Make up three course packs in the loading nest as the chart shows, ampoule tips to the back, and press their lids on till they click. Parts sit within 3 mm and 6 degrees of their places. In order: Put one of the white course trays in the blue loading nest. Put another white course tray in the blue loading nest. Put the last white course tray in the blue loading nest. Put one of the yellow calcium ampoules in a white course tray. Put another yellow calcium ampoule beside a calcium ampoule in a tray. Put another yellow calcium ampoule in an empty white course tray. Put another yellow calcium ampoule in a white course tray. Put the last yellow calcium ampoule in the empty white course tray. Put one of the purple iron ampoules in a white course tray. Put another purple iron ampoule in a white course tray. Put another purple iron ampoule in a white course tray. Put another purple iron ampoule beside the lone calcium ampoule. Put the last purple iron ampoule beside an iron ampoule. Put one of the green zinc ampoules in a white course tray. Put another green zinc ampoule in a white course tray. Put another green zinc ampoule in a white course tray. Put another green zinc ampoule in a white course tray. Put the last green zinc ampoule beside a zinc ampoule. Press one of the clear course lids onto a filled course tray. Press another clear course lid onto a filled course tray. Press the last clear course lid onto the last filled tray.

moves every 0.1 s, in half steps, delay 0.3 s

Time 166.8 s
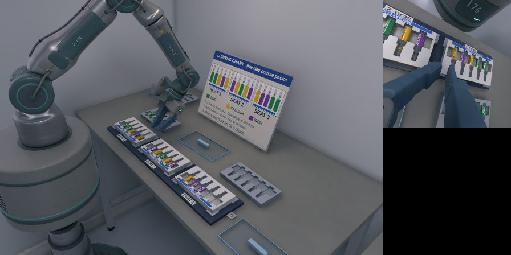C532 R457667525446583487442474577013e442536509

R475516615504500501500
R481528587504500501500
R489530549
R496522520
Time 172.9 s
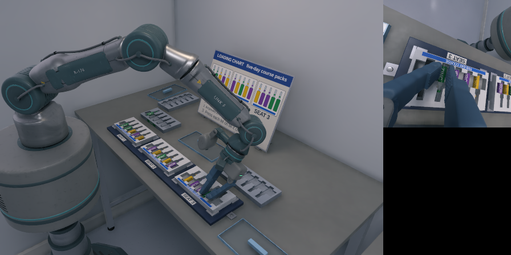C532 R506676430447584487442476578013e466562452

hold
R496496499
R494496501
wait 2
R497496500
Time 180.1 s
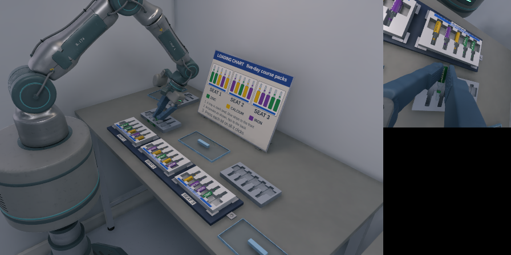C532 R462667533447584488442474577010e444538508

R559498365493500496500
R559500365494500495500
R558500367494498495500
R558498367494500495500
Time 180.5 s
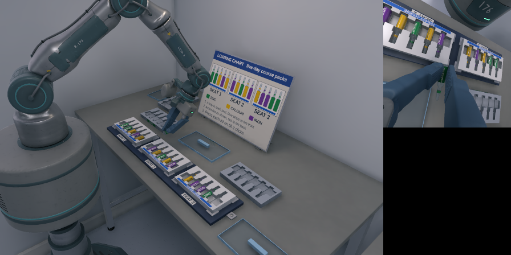C532 R474667506448584486442477578010e451538493

R558498367493500497500
R558498365492500497500
R559500366494498495500
R559498366494498495500
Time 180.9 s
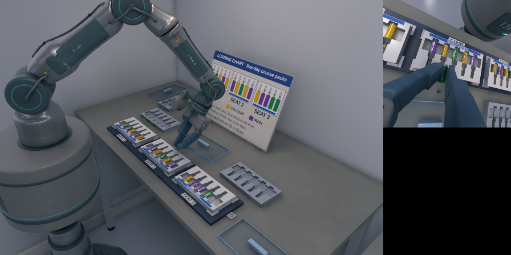C532 R485667482450585484441481579010e454540482

R559498366494500495500
R559498366494500495500
R556500372
R546506394495500496500
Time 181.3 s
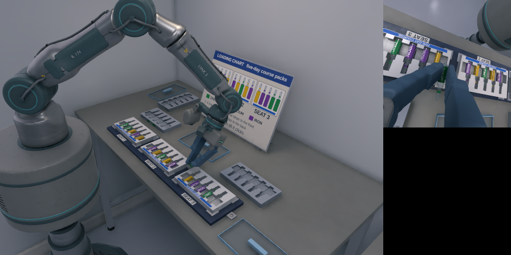C532 R497667455452586481441484579010e459545468

R534512420494500498500
R519514454
R507510480
R500504497
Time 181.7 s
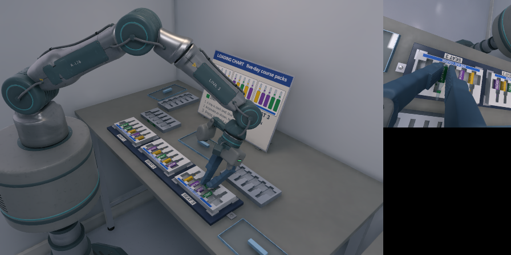C532 R509668428454586480442488580010e464556453

hold
hold
hold
hold
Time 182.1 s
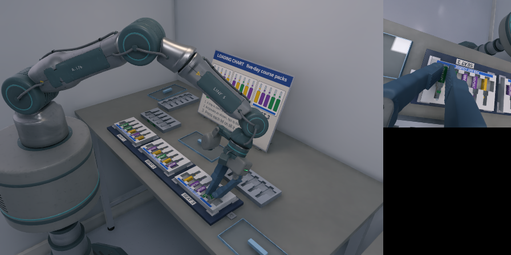C532 R511670424454586478441489580010e464558452

hold
R496498502
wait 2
R497496500
hold
R497498500
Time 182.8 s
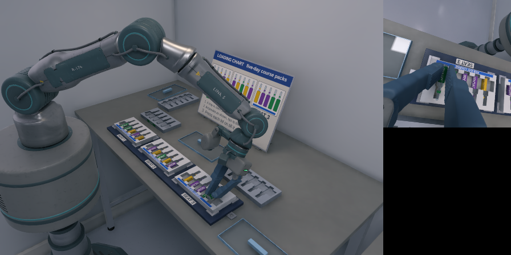C532 R511670424454586478441489580010e464558452

R497506500500498497500
R499514502
R499518502
R497518500
R498514499
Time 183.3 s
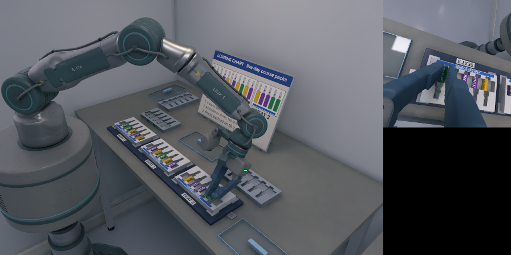C532 R511672424455586477440490580010e465558453

R497506500500500500510
R497500500500500500503
R496498502
hold
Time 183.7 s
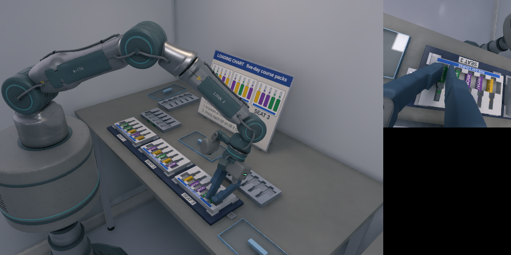C532 R511675424455586477440490580010e466560452

hold
hold
hold
hold
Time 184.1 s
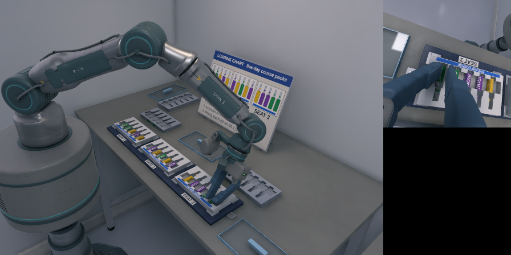C532 R511675424455586477440490580013e466560453

hold
R497490500
R498482499
R500466497501506498500
R505456491505514496504
R515460476510534493500
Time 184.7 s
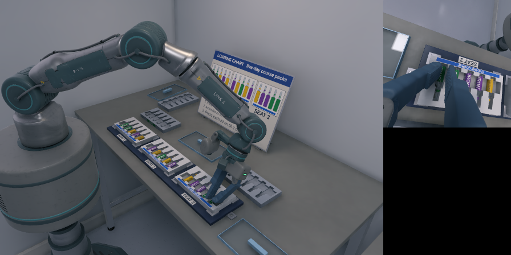C532 R511675424455586477440490580013e465560453

R528478461515552489500
R541492448518570483500
R548496441519580478500
R550496438517586474500
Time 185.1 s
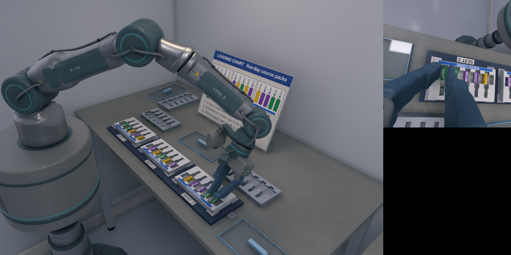C532 R513668421455589489454488588016e464558449

R549496437513588472500
R551496437509588468500
R552498436503588467500
R551498434499588469500
